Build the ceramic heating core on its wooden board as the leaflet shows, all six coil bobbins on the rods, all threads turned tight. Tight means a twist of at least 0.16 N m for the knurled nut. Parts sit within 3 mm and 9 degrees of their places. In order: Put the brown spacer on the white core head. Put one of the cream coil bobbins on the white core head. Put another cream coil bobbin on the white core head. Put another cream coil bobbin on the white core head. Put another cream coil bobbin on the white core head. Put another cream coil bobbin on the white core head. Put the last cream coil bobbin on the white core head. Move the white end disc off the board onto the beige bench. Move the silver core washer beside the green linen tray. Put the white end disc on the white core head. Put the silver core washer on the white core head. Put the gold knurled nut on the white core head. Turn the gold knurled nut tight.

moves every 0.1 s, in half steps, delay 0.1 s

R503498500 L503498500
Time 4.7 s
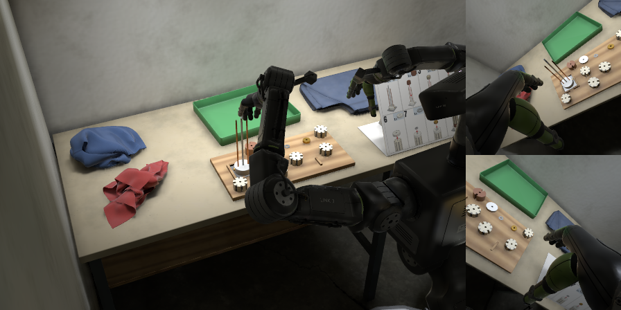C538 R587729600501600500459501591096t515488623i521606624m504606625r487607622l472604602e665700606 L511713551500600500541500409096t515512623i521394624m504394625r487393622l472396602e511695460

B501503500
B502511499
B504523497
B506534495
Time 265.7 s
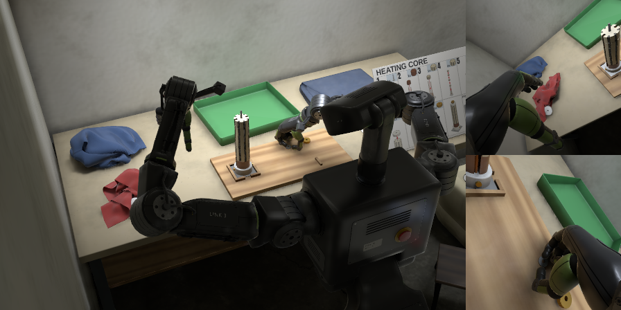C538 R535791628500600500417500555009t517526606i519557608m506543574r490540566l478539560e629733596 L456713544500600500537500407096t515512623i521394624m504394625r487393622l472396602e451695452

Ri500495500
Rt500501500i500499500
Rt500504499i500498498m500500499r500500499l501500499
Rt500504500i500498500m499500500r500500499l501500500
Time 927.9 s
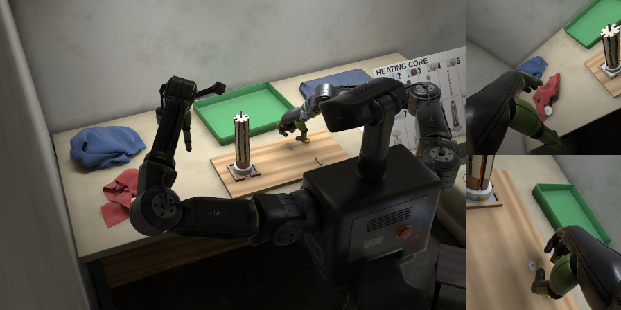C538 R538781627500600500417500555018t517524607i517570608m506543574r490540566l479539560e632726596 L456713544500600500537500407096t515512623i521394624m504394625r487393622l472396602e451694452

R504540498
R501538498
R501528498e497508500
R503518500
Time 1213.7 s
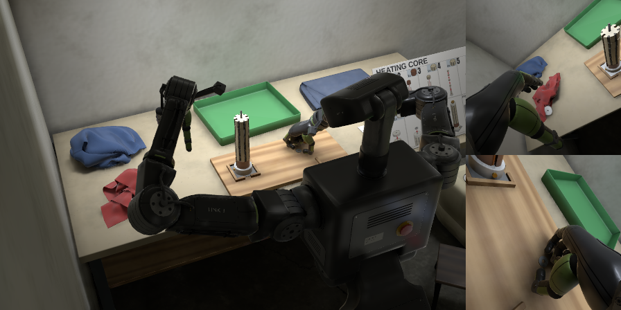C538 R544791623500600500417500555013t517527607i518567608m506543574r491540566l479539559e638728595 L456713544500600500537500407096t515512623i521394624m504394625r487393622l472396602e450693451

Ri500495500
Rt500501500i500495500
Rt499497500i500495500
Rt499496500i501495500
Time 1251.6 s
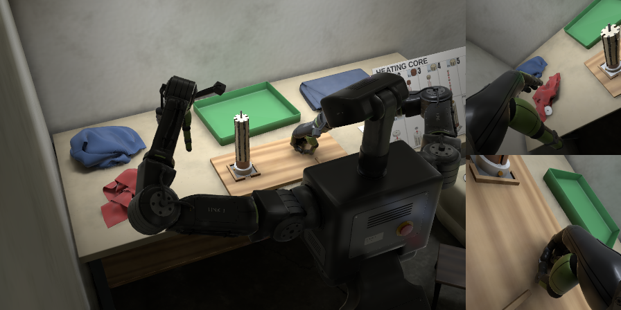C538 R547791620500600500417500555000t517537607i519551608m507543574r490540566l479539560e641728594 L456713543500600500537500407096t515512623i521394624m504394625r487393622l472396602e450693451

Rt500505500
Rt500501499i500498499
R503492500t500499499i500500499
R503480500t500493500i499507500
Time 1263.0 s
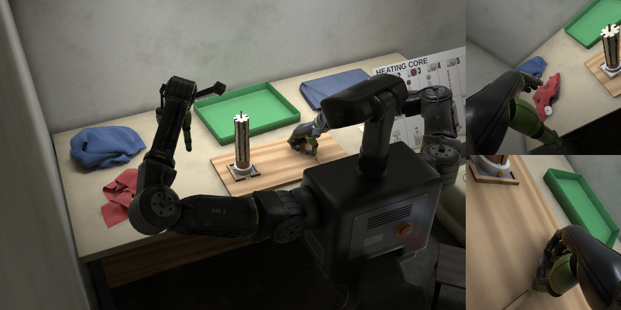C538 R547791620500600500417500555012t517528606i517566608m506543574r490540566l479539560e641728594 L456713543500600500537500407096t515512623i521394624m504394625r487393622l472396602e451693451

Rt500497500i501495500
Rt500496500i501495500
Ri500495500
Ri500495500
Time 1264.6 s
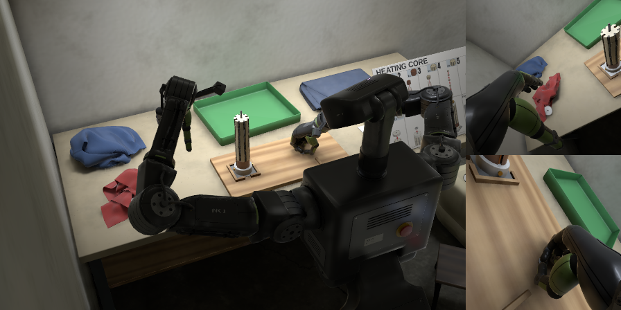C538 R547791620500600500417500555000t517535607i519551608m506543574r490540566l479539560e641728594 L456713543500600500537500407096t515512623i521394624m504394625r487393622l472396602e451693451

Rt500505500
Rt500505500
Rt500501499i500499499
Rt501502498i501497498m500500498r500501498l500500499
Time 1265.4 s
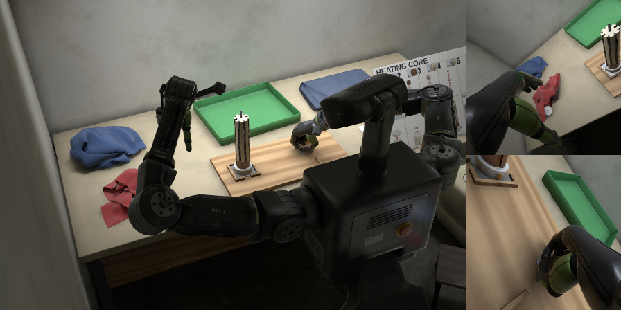C538 R547788620500600500417500555000t517535607i518558608m506543573r490540565l479539559e642726594 L456713544500600500537500407096t515512623i521394624m504394625r487393622l472396602e451693451

R501462498t500490500
R503466500t499493501i499506500r500500501
R503476500t499497500
R501486498
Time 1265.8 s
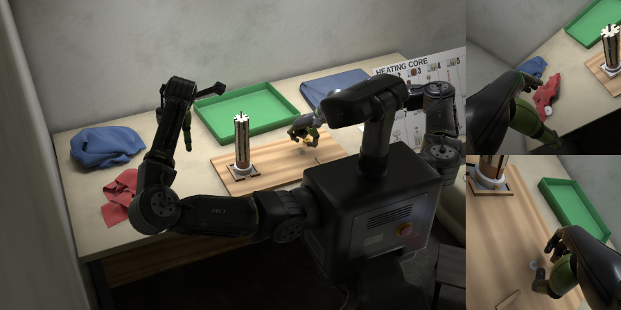C538 R547781620500600500417500555018t517524607i517570608m506543574r490541566l479539560e642723594 L456713543500600500537500407096t515512623i521394624m504394625r487393622l472396602e451693451

hold
hold
hold
R504516498
R504532498
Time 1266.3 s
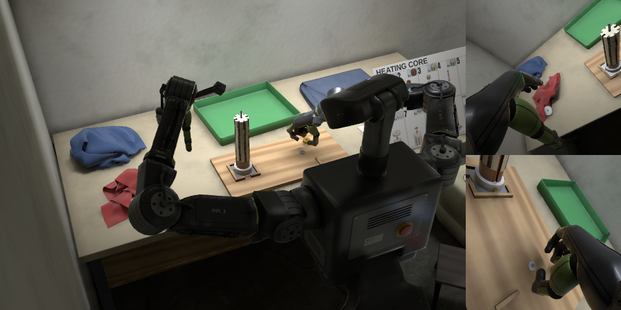C538 R547781620500600500417500555018t516524607i517570608m506543574r490540566l479539560e642724594 L456713543500600500537500407096t515512623i521394624m504394625r487393622l472396602e451693451

R503540500
R501538498
R501528498
R501518498e500502500
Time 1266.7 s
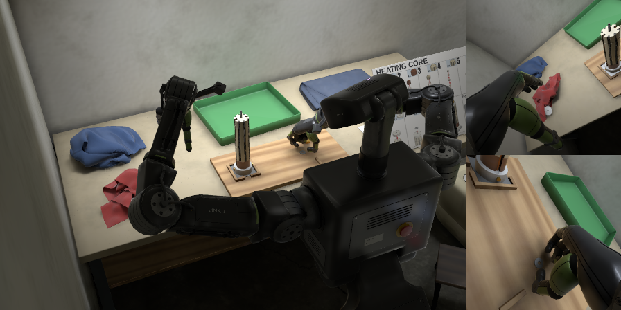C538 R547789620500600500417500555018t516524607i517570608m506543574r490540566l479539560e641728594 L456713544500600500537500407096t515512623i521394624m504394625r487393622l472396602e451693451

R503508500
hold
hold
hold
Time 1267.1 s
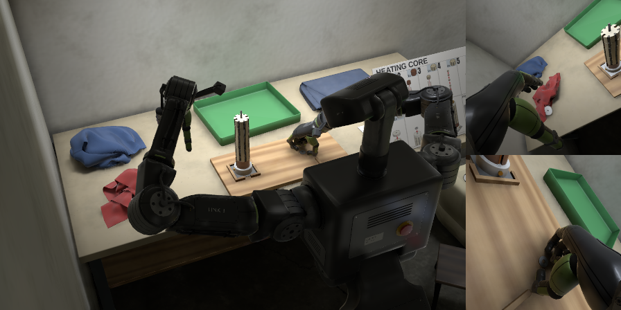C538 R547791620500600500417500555018t516524607i517570608m506543574r490540566l479539560e641728594 L456713544500600500537500407096t515512623i521394624m504394625r487393622l472396602e450693451

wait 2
Rt501505500i501495500
hold
Ri501495500
Ri500495500
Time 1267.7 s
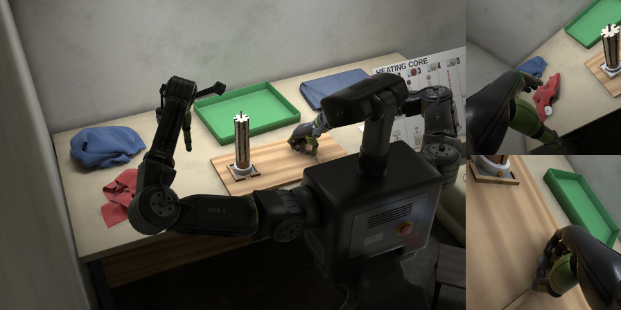C538 R547791620500600500417500555012t517528607i518566608m506543574r490540566l479539560e641728594 L456713543500600500537500407096t515512623i521394624m504394625r487393622l472396602e450693451

Ri500495500
Rt499497500i500495500
Rt500496500i501495500
Ri501495500
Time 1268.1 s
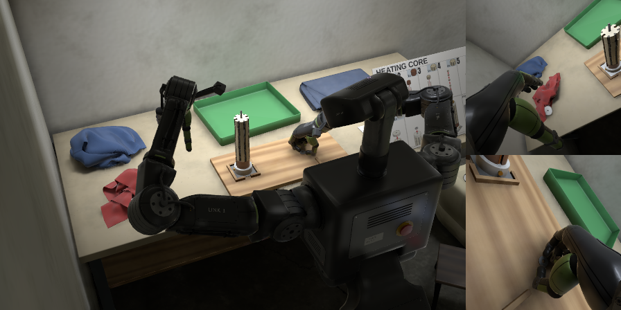C538 R547791620500600500417500555009t517528607i518561608m506543574r490540566l479539560e641728594 L456713543500600500537500407096t515512623i521394624m504394625r487393622l472396602e450693451

Rt500498500i501495500
Ri500495500
Ri500495500
Ri500495500
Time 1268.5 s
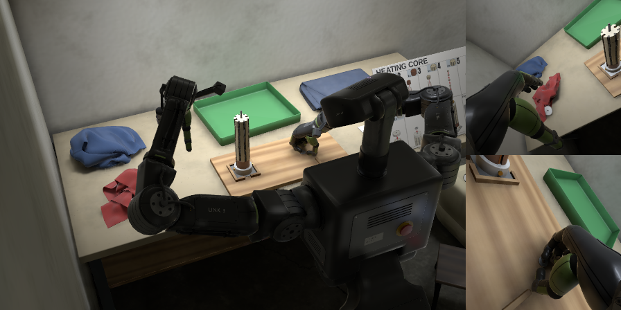C538 R547791620500600500417500555009t517525607i519555608m506543574r490540566l479539560e641728594 L456713543500600500537500407096t515512623i521394624m504394625r487393622l472396602e450693451

Rt500503499i500498498m500500499r500500499l500500499
Rt500505500i500498500m500501500r499500500l499500500
Ri500499500l499500500
Rt500505500m500500501r500500501l500500501
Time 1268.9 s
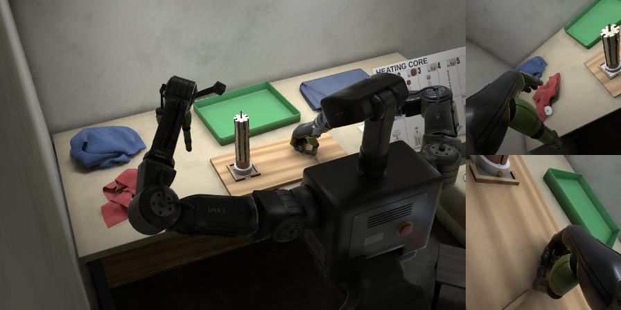C538 R547791620500600500417500555004t517529606i519552608m506543574r490540566l478539559e641728594 L456713543500600500537500407096t515512623i521394624m504394625r487393622l472396602e450693451

Rt500505500l501500500
Rt500505500
Rt500505500
Rt500505500
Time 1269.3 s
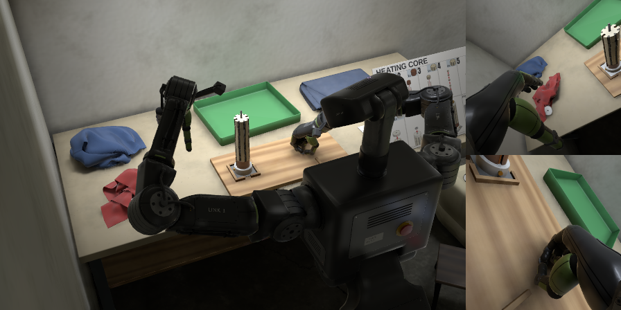C538 R547791620500600500417500555000t517535607i519552608m506543575r490540566l479539560e641728594 L456713543500600500537500407096t515512623i521394624m504394625r487393622l472396602e450693451

Rt500505500
Rt500505500
Rt500505500
Rt500501499i500498499
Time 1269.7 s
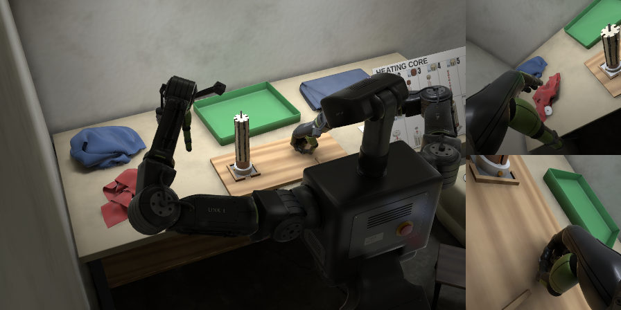C538 R547791620500600500417500555000t517540607i519552608m506543575r490540566l479539560e641728594 L456713543500600500537500407096t515512623i521394624m504394625r487393622l472396602e450693451

Rt501502498i501496498m500500498r500500498l500500498
R501492498t501500498i501498498
R501480498t500494500i499507500m500500499r500500499l500500499
R503468500t500488500i498516500m500500501r500500501l500500501
R503462500t499486501i497517500
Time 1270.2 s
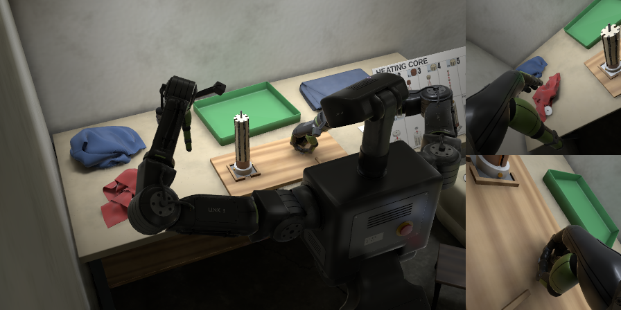C538 R547789620500600500417500555000t517539606i520552607m506543573r490540565l479539558e641727594 L456713544500600500537500407096t515512623i521394624m504394625r487393622l472396602e450693451

R501462498i498512500
R502464497t500494501
R503472500t500497500
Ri500501500
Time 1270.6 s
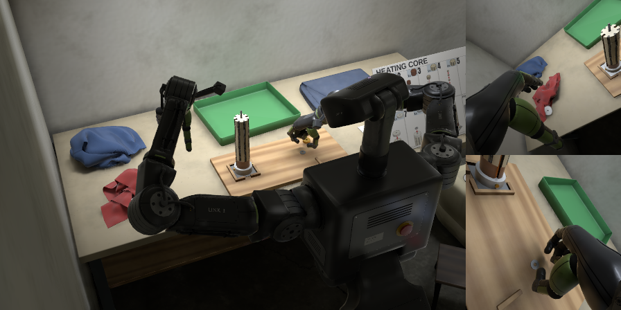C538 R547781620500600500417500555017t517525607i517569608m506543574r490540566l479539559e642723594 L456713543500600500537500407096t515512623i521394624m504394625r487393622l472396602e450693451

hold
hold
hold
R501516498
R501532498
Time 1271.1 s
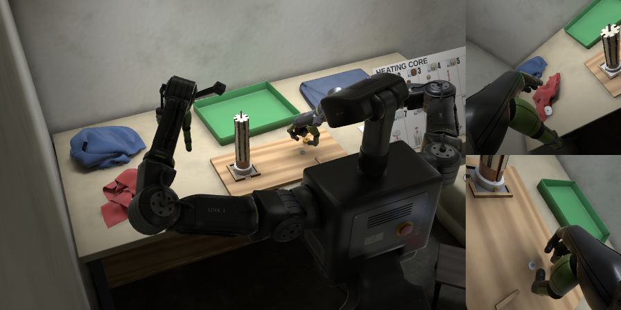C538 R547781620500600500417500555018t517524607i517570608m506543574r490540566l479539559e642724594 L456713543500600500537500407096t515512623i521394624m504394625r487393622l472396602e450693451

R501540498
R502538501
R503530500
R503518500e500504500
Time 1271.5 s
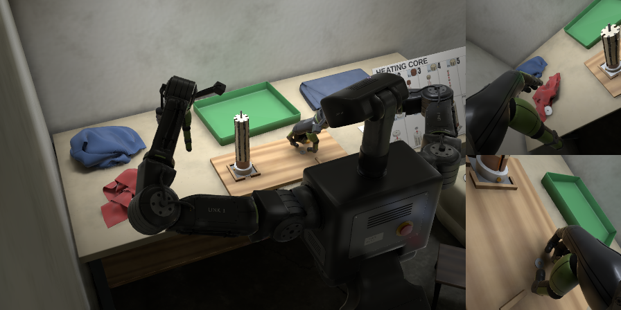C538 R547789620500600500417500555018t517524607i517570608m506543574r490540566l479539559e641728594 L456713544500600500537500407096t515512623i521394624m504394625r487393622l472396602e450693451

hold
hold
R501498498
hold
Rt501505500i501495500
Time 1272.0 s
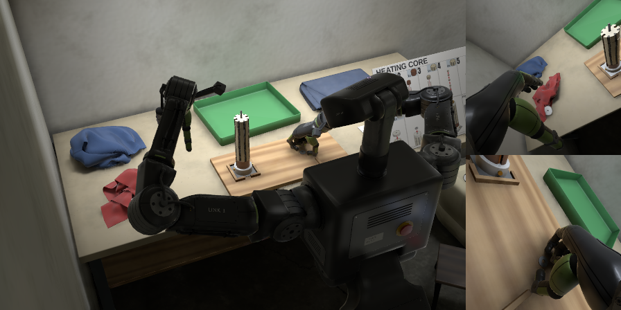C538 R547791620500600500417500555018t517524607i517570608m506543574r490540566l479539559e641728594 L456713543500600500537500407096t515512623i521394624m504394625r487393622l472396602e450693451

hold
Ri500495500
Ri500495500
Rt500501500i501495500
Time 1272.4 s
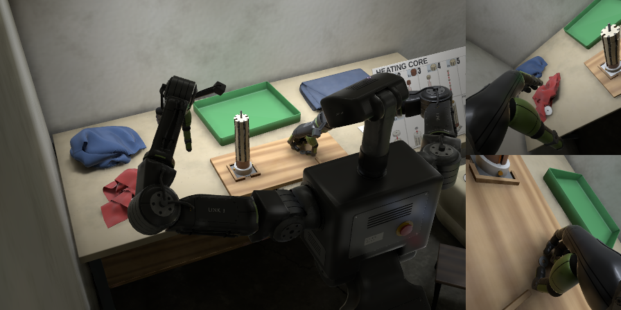C538 R547791620500600500417500555011t518528607i517565608m506543574r490540566l479539559e641728594 L456713543500600500537500407096t515512623i521394624m504394625r487393622l472396602e450693451

Rt500502500i501495500
Rt500503500i501495500
Rt500504500i500495500
Rt500504500i500495500
